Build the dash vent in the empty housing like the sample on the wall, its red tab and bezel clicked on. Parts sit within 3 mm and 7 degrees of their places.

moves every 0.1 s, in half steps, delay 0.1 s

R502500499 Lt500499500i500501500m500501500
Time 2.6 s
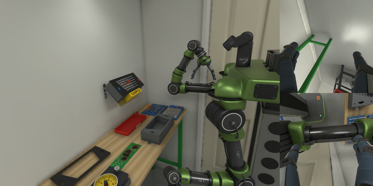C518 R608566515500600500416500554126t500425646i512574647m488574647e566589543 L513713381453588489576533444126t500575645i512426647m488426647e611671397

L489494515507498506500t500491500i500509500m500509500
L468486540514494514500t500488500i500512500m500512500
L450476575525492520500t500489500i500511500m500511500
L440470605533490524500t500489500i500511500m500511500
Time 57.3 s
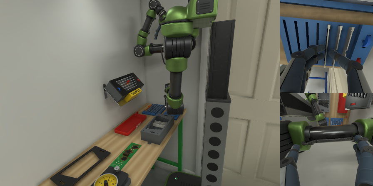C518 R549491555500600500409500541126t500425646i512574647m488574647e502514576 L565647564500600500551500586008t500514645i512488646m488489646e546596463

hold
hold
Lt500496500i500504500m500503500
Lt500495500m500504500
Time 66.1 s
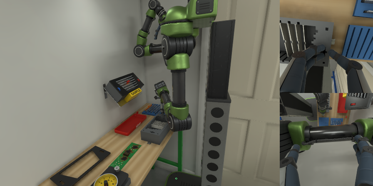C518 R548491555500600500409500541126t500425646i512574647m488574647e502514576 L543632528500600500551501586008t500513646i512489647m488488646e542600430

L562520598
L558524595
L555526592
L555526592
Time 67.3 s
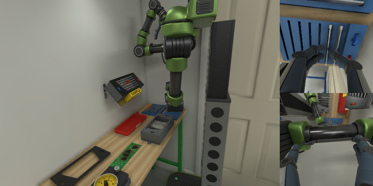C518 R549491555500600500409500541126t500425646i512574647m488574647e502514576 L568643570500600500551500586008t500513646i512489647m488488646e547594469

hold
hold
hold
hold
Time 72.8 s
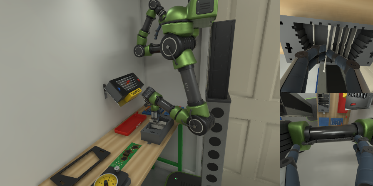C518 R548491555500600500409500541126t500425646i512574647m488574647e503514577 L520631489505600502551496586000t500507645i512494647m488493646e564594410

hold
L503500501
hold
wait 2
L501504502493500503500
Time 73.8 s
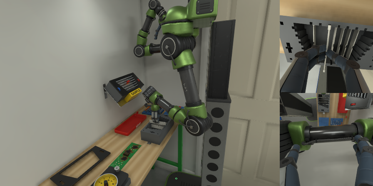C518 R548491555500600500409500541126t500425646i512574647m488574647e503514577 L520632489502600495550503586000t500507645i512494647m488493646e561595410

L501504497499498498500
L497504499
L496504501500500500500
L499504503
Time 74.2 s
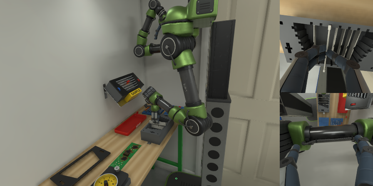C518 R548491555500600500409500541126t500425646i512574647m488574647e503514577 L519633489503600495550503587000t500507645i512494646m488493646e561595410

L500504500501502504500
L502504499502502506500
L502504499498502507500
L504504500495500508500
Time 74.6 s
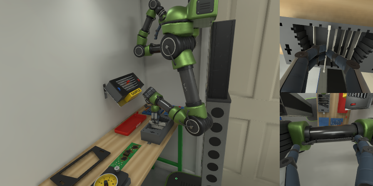C518 R549491555500600500409500541126t500425646i512574647m488574647e503514577 L519634489500600495551504586000t500507645i512494646m488493646e561595409

L505504502492500512500
hold
hold
L502500499
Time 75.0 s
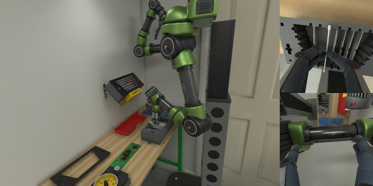C518 R548491555500600500409500541126t500425646i512574647m488574647e503514577 L520635490495600492550509586000t500507645i512494646m488493646e559595408

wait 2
L502518499497500503500
L503534501496500506500
L503542501496500506500
L503534501
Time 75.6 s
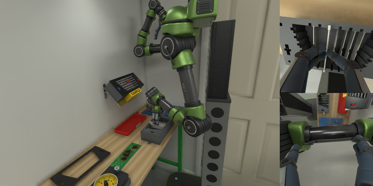C518 R548491555500600500409500541126t500425646i512574647m488574647e503514577 L520638490493599490550512586000t500507645i512494646m488493646e558595407

L502524499
L502518499
L502514499
Lt500490496i500511495m500509496
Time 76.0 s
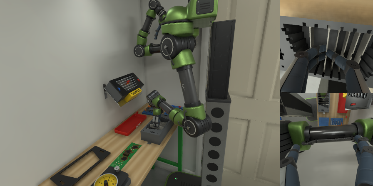C518 R548491555500600500409500541126t500425646i512574647m488574647e503514577 L520643490493599490550513586000t500507645i512494646m488493646e558595406

Lt500497499i500504499m500503499
Lt500501500i500499500m500499500
Lt500502500i500498500m500498500
Lt500503500i500497500m500497500
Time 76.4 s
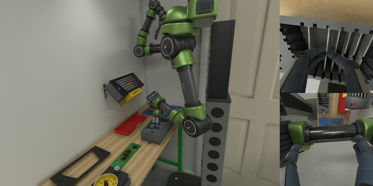C518 R548491555500600500409500541126t500425646i512574647m488574647e503514577 L520644490493599490550513586000t500509645i512492647m488492646e558595406

Lm500497500
Li500498500
Lt500503500m500499500
L502494499
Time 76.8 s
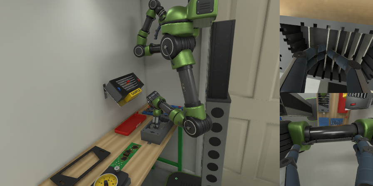C518 R548491555500600500409500541126t500425646i512574647m488574647e503514577 L520643490493599490550513586004t500510645i512490647m488489646e558595406

L502476499504500499500t500503500
L504454505507500495500t500502500m500501500
L514438520513502491500t500500501i500499500
L530438544518502486500m500499500
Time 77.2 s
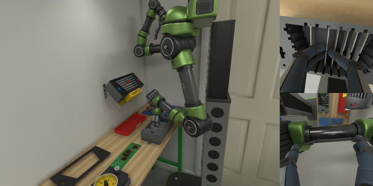C518 R548491555500600500409500541126t500425646i512574647m488574647e503514577 L520637491495600493550508586007t500513645i512489647m488489646e559595407

L550456579515502488500m500499500
L566476610
L577492629
L580496634502500499500t500501500
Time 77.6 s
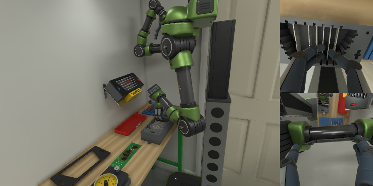C518 R548491555500600500409500541126t500425646i512574647m488574647e503514576 L530632507500600499552501586007t500512646i512489647m488489646e549598414

L582500634
L580500630
L573506618
L565512608504500499500
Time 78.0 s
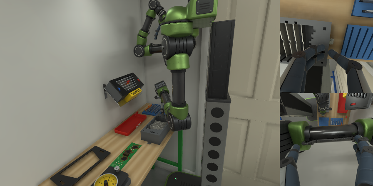C518 R548491555500600500409500541126t500425646i512574647m488574647e502514576 L544632529500600500551500586008t500513646i512489647m488489646e542600432

L559518597
L557522594506500498500
L557524592
L557524592
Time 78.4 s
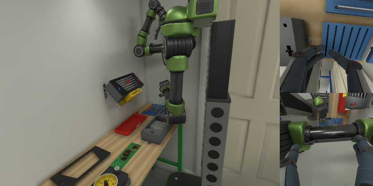C518 R548491555500600500409500541126t500425646i512574647m488574647e503514576 L554636546501600501552499586008t500513646i512489647m488489646e542600446

L555524592504500499500
L555524592506500498500
L557524592
L556522590
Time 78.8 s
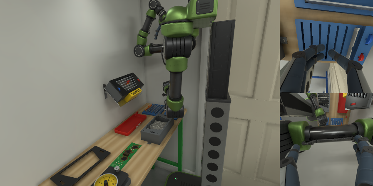C518 R549491555500600500409500541126t500425646i512574647m488574647e503514576 L563640562501600503551497586008t500513646i512489647m488489646e545597460

L550520579504500499500
L540516566
L526510539503500497500
hold
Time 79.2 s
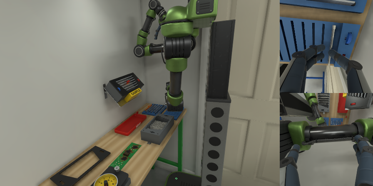C518 R549491555500600500409500541126t500425646i512574647m488574647e502514576 L571643574502600504551496586008t500513646i512489647m488489646e548593472

hold
hold
hold
hold
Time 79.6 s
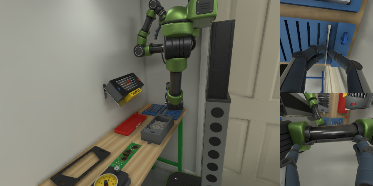C518 R548491555500600500409500541126t500425646i512574647m488574647e502514576 L571643575503600504551495586008t500513646i512489647m488488646e548593472

hold
L502510499
L499520498
L499528498
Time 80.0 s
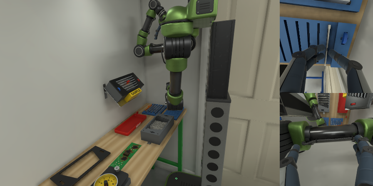C518 R549491555500600500409500541126t500425646i512574647m488574647e502514576 L571645575503600504551495586008t500513646i512489647m488489646e548593472

L499528496
L500520496
hold
hold
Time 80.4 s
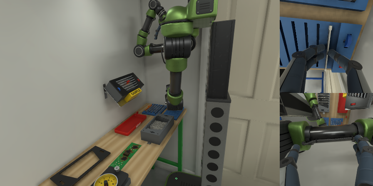C518 R548491555500600500409500541126t500425646i512574647m488574647e502514576 L571649575503600504551495586007t500513645i512489647m488488646e548593472

Lt500496500i500505499m500503500
Lt500495500i500506499m500504500
Lm500504500
Lt500501500i500504500m500504500
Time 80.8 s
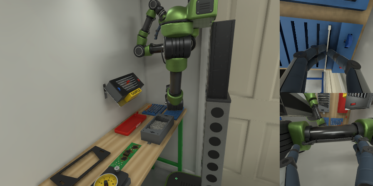C518 R549491555500600500409500541126t500425646i512574647m488574647e502514576 L571649575503600504551495586001t500510646i512493647m488492646e548593472

Lt500501500i500499500m500504500
Lt500493497i500504498m500504498
Lt500485494i500508496m500507496
Lt500481491i500513494m500510494
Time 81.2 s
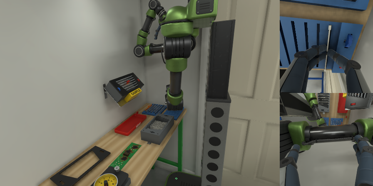C518 R549491555500600500409500541126t500425646i512574647m488574647e502514576 L571649575503600504551495586000t500509645i512494646m488494646e548593472

hold
Lt500484492m500511495
Lt500485492
hold
hold
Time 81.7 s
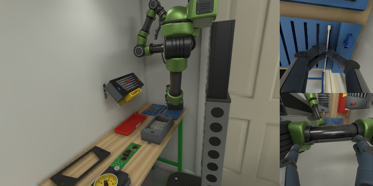C518 R549491555500600500409500541126t500425646i512574647m488574647e502514576 L571649575503600504551495586000t500508645i512494646m488494646e548593472

hold
L497482493
L494464485
L481444462499500503500
L466434440497500503500
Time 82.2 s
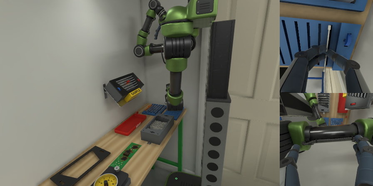C518 R549491555500600500409500541126t500425646i512574647m488574647e502514576 L570644573503600504551495586000t500507645i512494646m488493646e547594470

L452426415493500505500
L443422402493500505500
L437434387494500502500
L431454377
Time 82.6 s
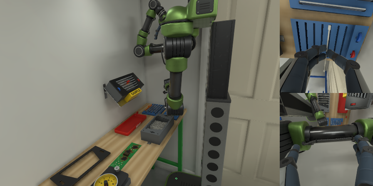C518 R549491555500600500409500541126t500425646i512574647m488574647e502514576 L561632558501600502551498586000t500507645i512494646m488493646e544598458

L428478369497500499500
L425492366
L424498364499500498500
L424500364499500498500
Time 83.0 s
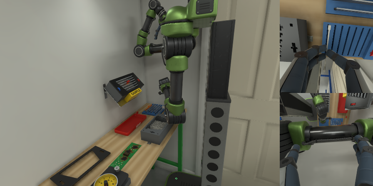C518 R548491555500600500409500541126t500425646i512574647m488574647e503514577 L548629536502600501551498586000t500507645i512494646m488493646e542600438

L425500366499500496500
L425502366
L426502368499500498500
L426502368499500498500t500486493i500513494
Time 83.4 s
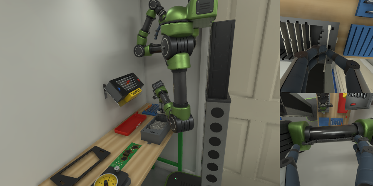C518 R548491555500600500409500541126t500425646i512574647m488574647e503514577 L534629514504600501551497586000t500507645i512494646m488493646e547599418

L430500375501500497500
L436500383
L448502404499500498500
L458506424
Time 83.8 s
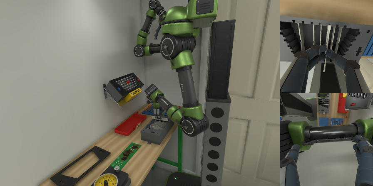C518 R548491555500600500409500541126t500425646i512574647m488574647e503514577 L523629494506600502551495586000t500507645i512494646m488493646e560595410

L468508444
L474510454
L484508470
hold
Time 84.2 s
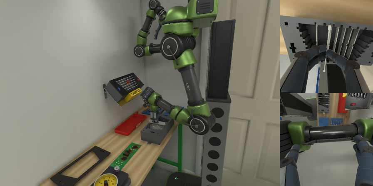C518 R548491555500600500409500541126t500425646i512574647m488574647e503514577 L518631485506600502551495586000t500507645i512494646m488493646e567594411

hold
hold
hold
L499504498498498501500
L499508498496498501500
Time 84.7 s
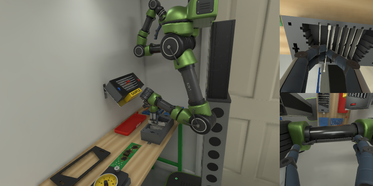C518 R548491555500600500409500541126t500425646i512574647m488574647e503514577 L517631485506600501551496586000t500507645i512494646m488493646e567594411

L499510498496498501500
Li500514493
L502504499
L501504497500498500500
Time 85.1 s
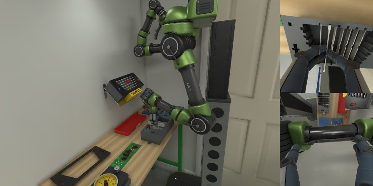C518 R548491555500600500409500541126t500425646i512574647m488574647e503514577 L517632484505600500550498586000t500507645i512494646m488493646e567594411

L500504500
L496504501
L496504501501500502500
L500504500501500504500
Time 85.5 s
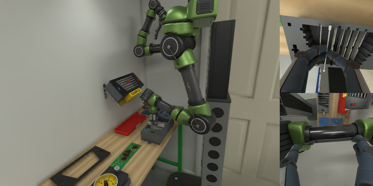C518 R548491555500600500409500541126t500425646i512574647m488574647e503514577 L516633485505600500550498587000t500507645i512494646m488493646e567594411

L502504499500502506500
L502504499498502507500
L504504500495502508500
L504506500491500510500
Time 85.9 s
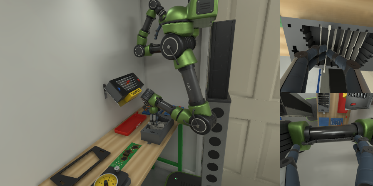C518 R548491555500600500409500541126t500425646i512574647m488574647e503514577 L517634485502600499550500586000t500508645i512494646m488494646e567594410

L504504500
hold
L502500499
hold
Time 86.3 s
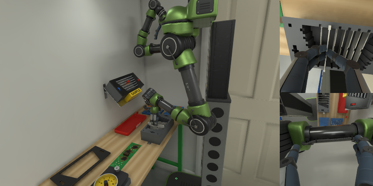C518 R548491555500600500409500541126t500425646i512574647m488574647e503514577 L517635485499600496550504586000t500508645i512494646m488494646e565594408

hold
L502518499497500503500
L502536499495500504500
L504542499
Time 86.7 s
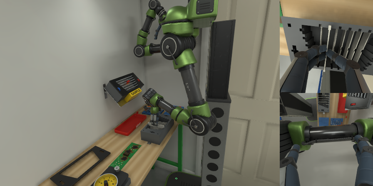C518 R548491555500600500409500541126t500425646i512574647m488574647e503514577 L517637485497600494550506586000t500508645i512494646m488494646e565594408

L502534499
L502522499
L502516499
L502510499
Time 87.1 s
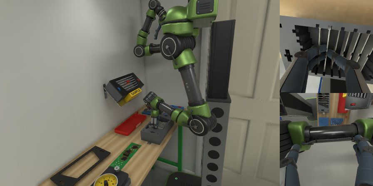C518 R548491555500600500409500541126t500425646i512574647m488574647e503514577 L517642485497600493550507586000t500508645i512494646m488494646e565593407

L502506499t500489495i500511495m500509496
Lt500496499i500504499m500503499
Lt500501500i500499500m500499500
Lt500502500i500498500m500498500
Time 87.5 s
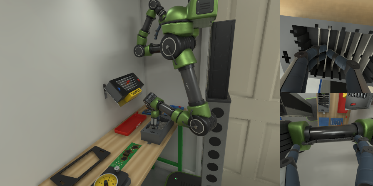C518 R548491555500600500409500541126t500425646i512574647m488574647e503514577 L517643485497600494550507586000t500509645i512493646m488493646e565593407

L502498499t500503500i500497500m500497500
hold
hold
Lt500501500i500498500m500498500
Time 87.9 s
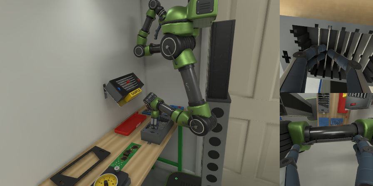C518 R548491555500600500409500541126t500425646i512574647m488574647e503514577 L517643485497600494550507586004t500512645i512491646m488490646e565593407

Lt500501500i500497500
Lt500501500m500498500
Lt500501500
Lt500501500
hold
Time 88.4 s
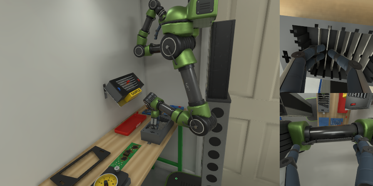C518 R548491555500600500409500541126t500425646i512574647m488574647e503514577 L517643485497600494550507586008t500513645i512489646m488488646e565593407

hold
L502482499
L503462501502500499500
L505442507506502498500
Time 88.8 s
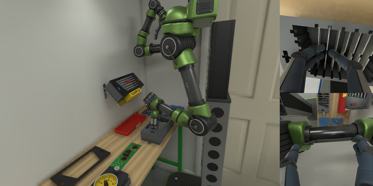C518 R548491555500600500409500541126t500425646i512574647m488574647e503514577 L517642485497600494550507586008t500513645i512488646m488488646e565593407

L508432510509502495500
L509434512509502495500
L508444510509502496500
L507464506
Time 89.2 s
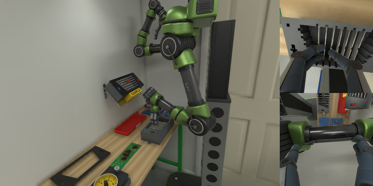C518 R548491555500600500409500541126t500425646i512574647m488574647e503514577 L518631487499600498551502586008t500513645i512488646m488488646e564594409

hold
hold
hold
Lm500499501
Lt500509503i500491503m500491503
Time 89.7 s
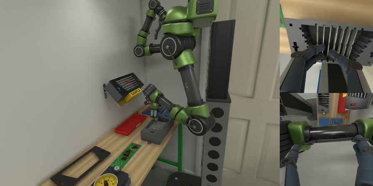C518 R548491555500600500409500541126t500425646i512574647m488574647e503514577 L519627487500600500552500586009t500513645i512488646m488488646e564594409

Lt500529506i500471506m500471506
Lt500545504i500453504m500452503
Lt500551498i500451499m500448498
Lt500538494i500462494m500462494
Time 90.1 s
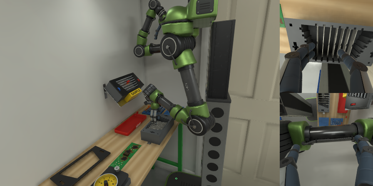C518 R548491555500600500409500541126t500425646i512574647m488574647e503514577 L518627487500600500551500586091t500554651i512447652m488446652e564594409

hold
Lt500508497
hold
L503500503t500496500i500503500m500504500
